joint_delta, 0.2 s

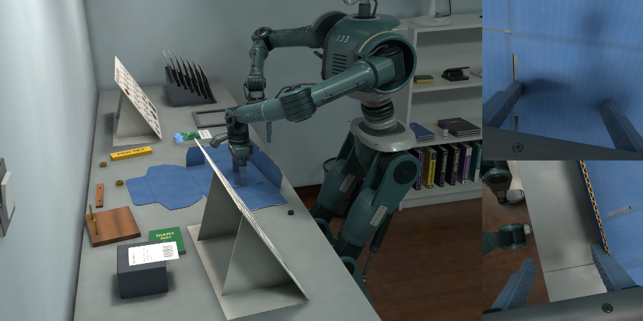R joints 79 53 -107 123 71 -61 -19, 346 -158 46, 3 19 -98, 100 4 4, 71. L joints 78 19 -106 85 80 -70 70, 461 58 15, 1 0 -100, 2 -100 0, 100. Torso joints 417. Base. Camera 749 1674 786, -17 -90 -40, -98 20 -4

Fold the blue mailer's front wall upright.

R492440511429543496479501 L491498494496497507492501 T498 B500500500
